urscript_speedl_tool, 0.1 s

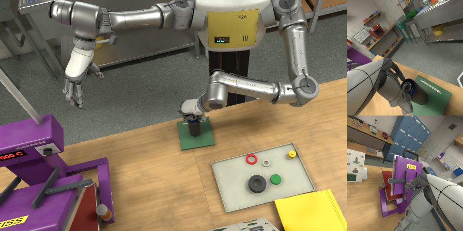R -363 816 655, 0 100 0, -54 0 -84, 104, tips 9 -10 133, 25 112 135, 7 113 135, -11 113 131. L -60 1183 761, 0 100 0, 95 0 -30, 24, tips 15 -22 122, 17 -77 123, 7 -47 73, -11 -45 65. Camera 1321, -10 83 55, 99 12 0

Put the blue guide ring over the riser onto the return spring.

speedl(in_tool([0.000, 0.000, 0.000, 0.00, 0.00, 0.00]), a=5) # right
rq_move(0) # right
set_thumb([0.000, 0.000, 0.000]) # right
set_index([0.000, 0.000, 0.000]) # right
set_middle([0.000, 0.000, 0.000]) # right
set_ring([0.000, 0.000, 0.000]) # right
speedl(in_tool([0.000, 0.000, 0.000, 0.00, 0.00, 0.00]), a=5) # left
rq_move(183) # left
set_thumb([-0.003, 0.023, 0.008]) # left
set_index([0.002, -0.015, 0.003]) # left
set_middle([0.000, 0.000, 0.000]) # left
set_ring([0.000, 0.000, 0.000]) # left
